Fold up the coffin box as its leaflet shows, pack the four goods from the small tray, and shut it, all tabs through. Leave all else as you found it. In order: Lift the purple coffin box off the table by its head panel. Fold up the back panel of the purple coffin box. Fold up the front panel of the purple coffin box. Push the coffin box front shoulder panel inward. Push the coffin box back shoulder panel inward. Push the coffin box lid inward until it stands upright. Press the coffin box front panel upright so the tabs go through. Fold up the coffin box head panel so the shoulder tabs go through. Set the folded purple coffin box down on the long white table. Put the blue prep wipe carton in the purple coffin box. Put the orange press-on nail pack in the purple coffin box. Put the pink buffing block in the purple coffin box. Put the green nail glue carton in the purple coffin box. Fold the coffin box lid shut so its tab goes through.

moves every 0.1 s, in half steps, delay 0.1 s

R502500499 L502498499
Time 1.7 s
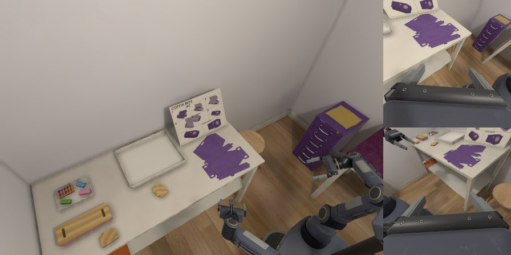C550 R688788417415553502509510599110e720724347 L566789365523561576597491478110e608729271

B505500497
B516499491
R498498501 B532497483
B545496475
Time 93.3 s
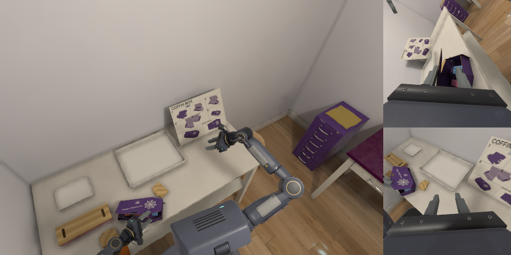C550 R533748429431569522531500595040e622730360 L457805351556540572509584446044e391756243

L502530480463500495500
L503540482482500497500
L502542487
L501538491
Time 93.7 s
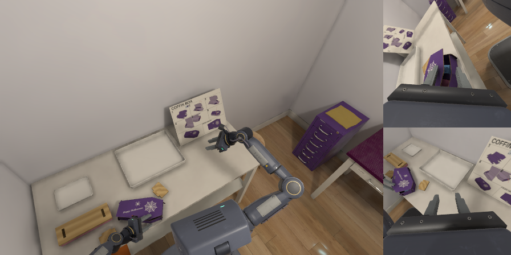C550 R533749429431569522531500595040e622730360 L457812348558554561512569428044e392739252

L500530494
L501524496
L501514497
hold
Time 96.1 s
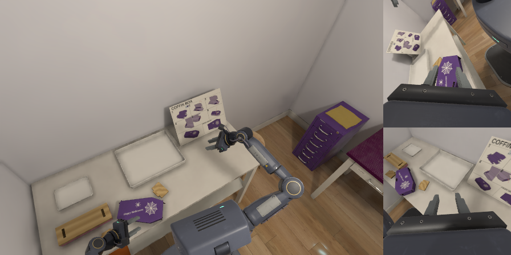C550 R533748429431569522531500595040e622730360 L447785336558554561512569428044e412723228

hold
hold
hold
hold
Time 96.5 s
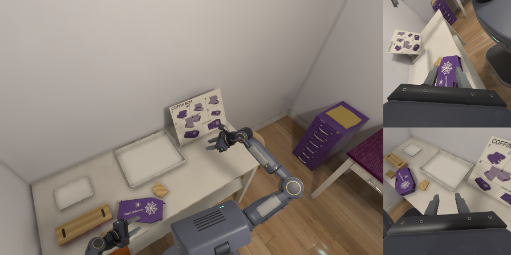C550 R533748429431569522531500595040e622730360 L447785336558554561512569428044e412723228

done
